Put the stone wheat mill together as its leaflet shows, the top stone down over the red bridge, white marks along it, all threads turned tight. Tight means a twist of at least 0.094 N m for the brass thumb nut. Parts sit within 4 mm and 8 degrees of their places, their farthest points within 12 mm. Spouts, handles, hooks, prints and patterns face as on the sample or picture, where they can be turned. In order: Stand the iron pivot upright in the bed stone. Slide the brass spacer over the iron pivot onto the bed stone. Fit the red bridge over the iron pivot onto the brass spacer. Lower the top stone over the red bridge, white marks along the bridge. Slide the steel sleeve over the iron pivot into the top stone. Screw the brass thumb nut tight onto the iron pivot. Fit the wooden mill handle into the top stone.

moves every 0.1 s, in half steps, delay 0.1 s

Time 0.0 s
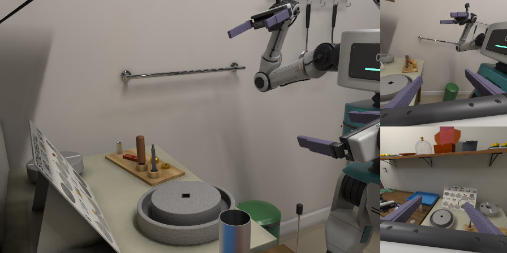C515 R542498516435526429431519570128e576548595 L574553431475517595591470529128e656577377

hold
E508510
E525532
E544556
E552566
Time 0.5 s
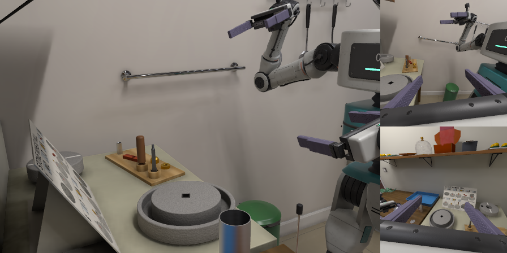C515 R542498516435526429431519570128e576548595 L574553431475517595591470529128e656577377

E542554
hold
hold
hold
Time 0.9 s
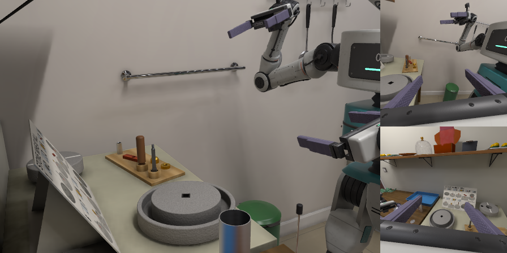C515 R542498516435526429431519570128e576548595 L574553431475517595591470529128e656577377

hold
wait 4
R498502498
R492506493502498498500
R489510489504496498500e494500496
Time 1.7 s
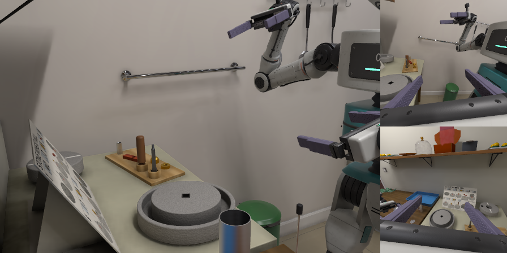C515 R542498516436527429431519570128e576548595 L574553431475517595591470529128e656577377

R485512485504494498500e492502493
R479516480504492496500e489504491
R476522476506492494500e487504491
R474526472508490495500e487502491
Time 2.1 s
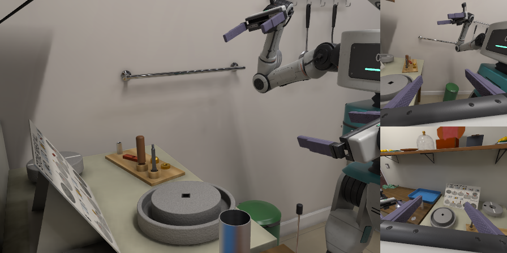C515 R537502512440532426428519567128e574548593 L574553431475517595591470529128e656577377

R472532468510490497500e487502489
R471538464510488495500e487504489
R469544460512488495500e485504489
R471550458512488495500e483504485
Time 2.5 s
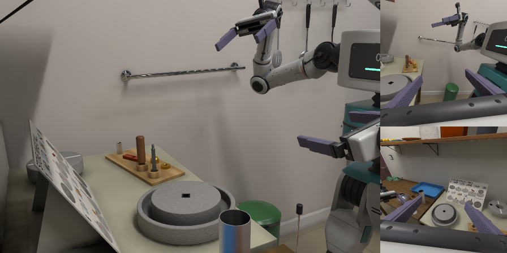C515 R531510504449541424423516561128e571548591 L574553431475518595591470529128e656577377

R471556456514486495500e483506485
R473562454516484495500e481504483
R476566452516486497500e483504483
R479570452516486497500e485504485
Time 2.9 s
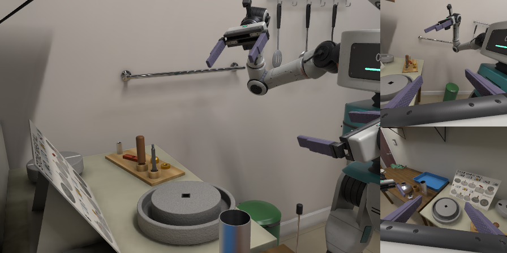C515 R526522495458550424417513555128e568549588 L574553431475518595591470529128e656577377

R483574457516484497500e485504483
R487576459518484497500e485504485
R491576461518486497500
R495574465516486499500
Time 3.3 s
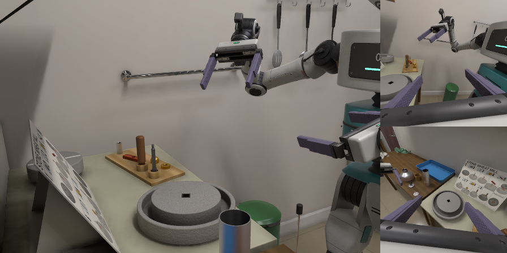C515 R522538485467561428412508546128e564549585 L574553431475518595591470529128e656577377

R498572470516486499500e489502489
R500566476516488499500e489498491
R499558480514490501500e491498491
R501552484512490501500e494500494
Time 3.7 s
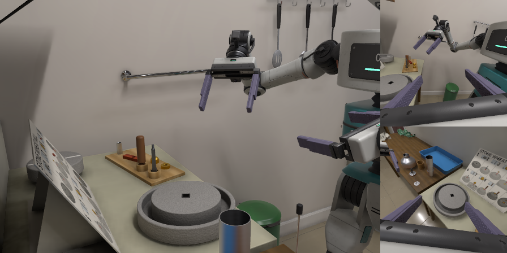C515 R522553479475569433407503538128e562549582 L574553431475517595591470529128e656577377

R503544488510492499500e494500494
R503534492508494501500e496500496
R502522494504496500500e498500498
R500512496502498500500e498498500
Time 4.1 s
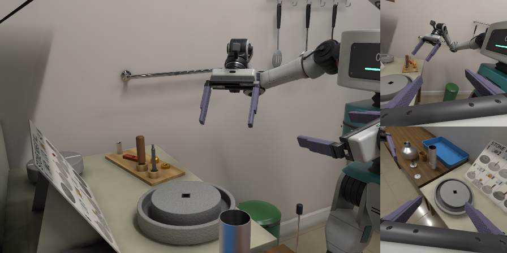C515 R522562476478574436405500532128e560549580 L574553431475517595591470529128e656577377

Re498498500
hold
hold
hold
Re501514490
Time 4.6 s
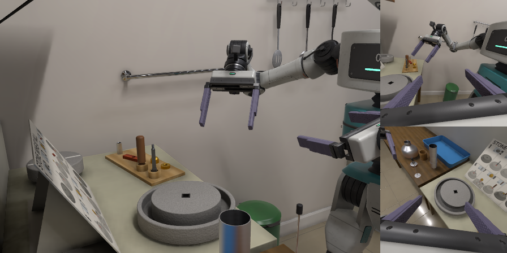C515 R522563476479574437405500532128e560549580 L574553431475517595591470529128e656577377

Re500536474
Re501552462
Re501556456
Re502554452
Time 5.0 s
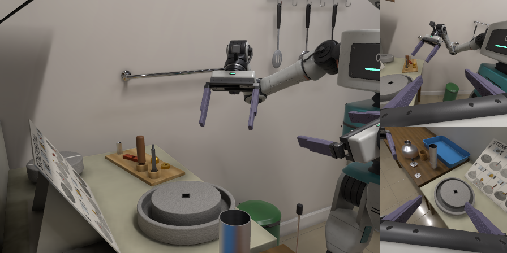C515 R522563476479574436405500532128e560559573 L574553431475517595591470529128e656577377

Re504552446
R500500500e503536458
Re501514482
hold
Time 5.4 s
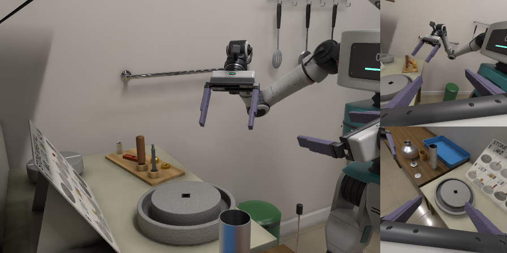C515 R522563476479574436405500532128e561567565 L574553431475517595591470529128e656577377

hold
hold
B500500495
B500500486
B500500477
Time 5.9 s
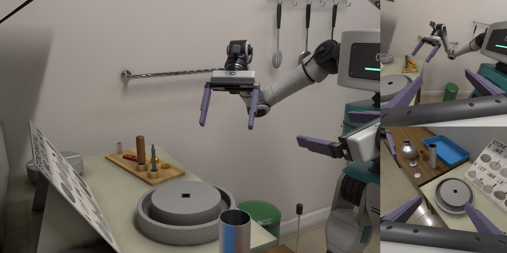C515 R522563478477574437406500534128e562567567 L573553432477517596591470528128e654577377

R500500502 B500500469
R500500502 B500500460
L500500502 B500500452
R500500502 B500500445
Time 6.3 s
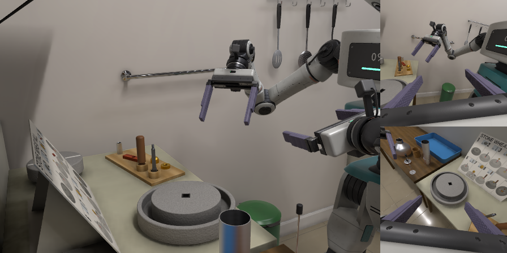C515 R522563494470574440410500545128e573567578 L567553442488517598594470517128e642577378

B500500439
B500500433
L498500500 B500500429
R500500502 B500500425
